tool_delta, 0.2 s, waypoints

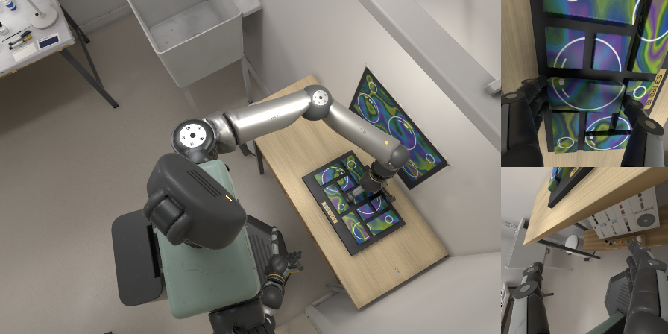R 25 1223 120, 23 53 82, 50 66 -57, 126, tips 0 -75 145, 23 74 147, 0 74 147, -23 74 147. L 330 1172 306, -7 99 -10, -87 -11 -47, 112, tips 0 67 145, 23 -63 147, 0 -63 147, -23 -63 147. Base. Camera 1221, -8 94 33, 100 9 0

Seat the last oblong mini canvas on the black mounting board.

R500500500500501499500 L500499505500500500501t500500500i500500500m500499500r500499500 B499500500
